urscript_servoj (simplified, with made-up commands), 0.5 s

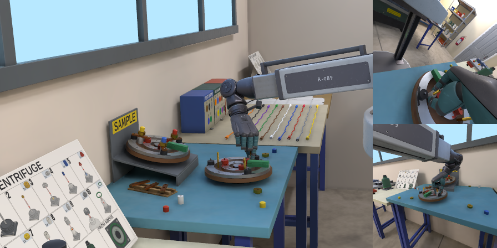R joints 20 80 68 25 -110 -138, 484 -94 908, -1 3 -100, -50 87 3, 0, tips 15 38 121, 16 63 122, 7 32 70, -7 29 64, -17 31 56. Torso joints 700. Base. Camera 225 1530 1369, 27 -94 -21, -96 -27 -4
servoj([0.3573, 1.3954, 0.068, 0.4398, -1.9119, -2.4091])
rq_move(255)
set_thumb([0.015, 0.038, 0.121])
set_index([0.016, 0.063, 0.122])
set_middle([0.007, 0.032, 0.070])
set_ring([-0.007, 0.029, 0.064])
set_little([-0.017, 0.031, 0.056])
set_torso([0.700])
set_base([0.000, 0.000, 0.0000])

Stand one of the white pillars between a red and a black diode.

servoj([0.3567, 1.3858, 0.069, 0.4386, -1.9013, -2.4141])
rq_move(254)
set_thumb([0.016, 0.046, 0.118])
set_index([0.017, 0.055, 0.120])
set_ring([-0.008, 0.028, 0.064])
set_little([-0.016, 0.030, 0.058])
